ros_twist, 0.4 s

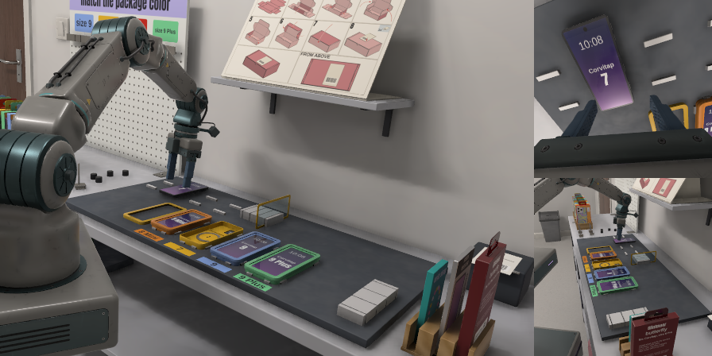R 464 482 832, -13 -3 -99, 21 -98 1, 77. Base. Camera 16 -801 1223, 48 84 -26, 88 -47 9

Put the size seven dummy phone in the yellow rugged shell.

twist: {linear: {x: 0.058, y: 0.070, z: 0.000}, angular: {x: 0.09, y: -0.24, z: 0.41}}
gripper: {position: 0.077}
cmd_vel: {linear: {x: 0.000, y: 0.000}, angular: {z: 0.000}}
